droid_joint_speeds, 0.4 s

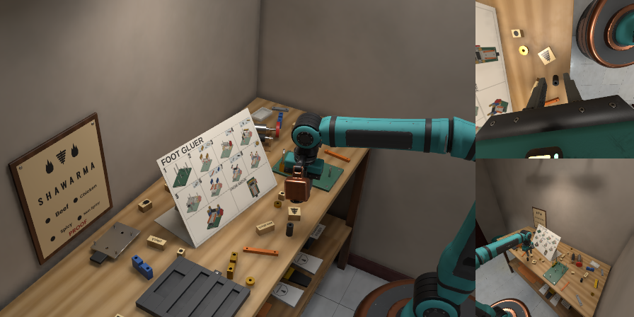R joints -3 -11 111 -1 80 -88, 542 18 141, 0 -2 -100, -100 -2 0, 33. Base. Camera 316 1205 1110, 28 -76 -58, -93 -36 2

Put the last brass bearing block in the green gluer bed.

[-0.36, -0.06, 0.09, 0.03, -0.03, 0.26, 0.70, 0.000, 0.000, 0.000]
